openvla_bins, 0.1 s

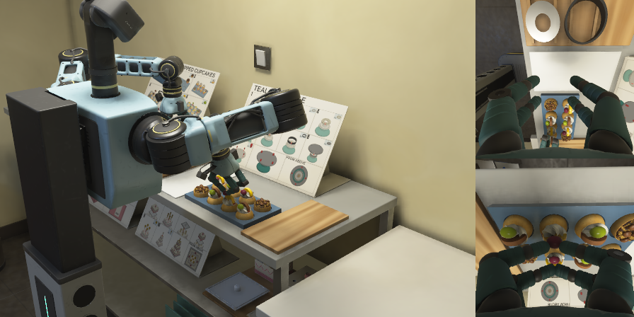R -17 99 1657, 24 81 53, -66 -27 70, 10, tips 19 -14 109, 19 13 109, -19 6 108, -19 -6 108. L -202 -74 1820, 1 93 37, 76 -25 60, 43, tips 19 30 131, 19 -30 131, -19 -30 131, -19 29 131. Base. Camera 774, -1 -93 -37

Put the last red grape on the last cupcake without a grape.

128 133 129 128 128 128 0 128 128 128 128 128 128 128 128 128 128 128 128 128 128 128 128 128 128 99 128 128 128 128 128 128 128 128 128 128 128 128 128 128 128
